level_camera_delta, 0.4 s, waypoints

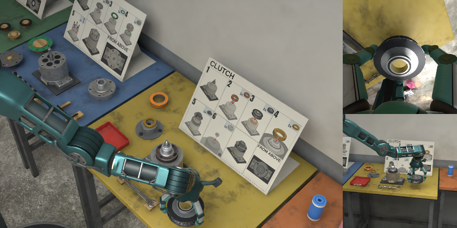R 45 1269 817, 0 100 0, -41 0 -91, 106, tips 0 -61 153, 52 30 153, -54 31 153. Camera 2177, 0 72 69, 100 0 0

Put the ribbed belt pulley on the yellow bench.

R499534500500500500485t500527497i460482491m542482492
